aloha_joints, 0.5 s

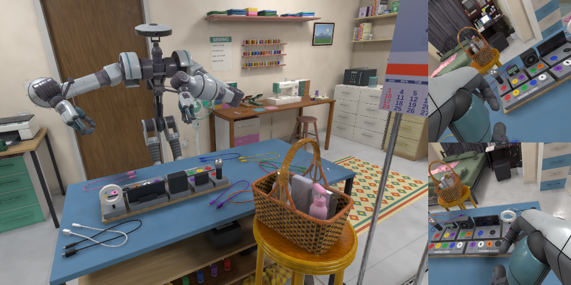R joints 48 74 -22 95 98 -63 36, 682 -478 281, -6 66 -75, 96 -17 -23, 13, tips 24 33 134, 26 79 135, 8 54 93. L joints 79 27 -64 118 30 -101 71, 658 -30 227, 7 0 -100, -100 -1 -7, 13, tips 24 -33 133, 26 -79 135, 9 -55 93. Torso joints 518. Base. Camera 1830 -459 576, -84 42 -35, 46 89 -4
[1.371, 0.468, -1.122, 2.063, 0.530, -1.766, 1.232, 0.11, 0.024, -0.033, 0.133, 0.026, -0.079, 0.135, 0.009, -0.055, 0.093, 0.844, 1.294, -0.381, 1.659, 1.712, -1.104, 0.625, 0.11, 0.024, 0.033, 0.134, 0.026, 0.079, 0.135, 0.008, 0.054, 0.093, 0.518, 0.000, 0.000, 0.000]

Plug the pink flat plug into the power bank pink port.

[1.326, 0.228, -1.276, 1.923, 0.341, -1.776, 1.351, 0.07, 0.024, -0.037, 0.133, 0.026, -0.078, 0.135, 0.009, -0.054, 0.092, 0.839, 1.294, -0.380, 1.658, 1.713, -1.098, 0.622, 0.08, 0.024, 0.037, 0.133, 0.026, 0.078, 0.135, 0.008, 0.054, 0.092, 0.519, 0.000, 0.000, 0.000]
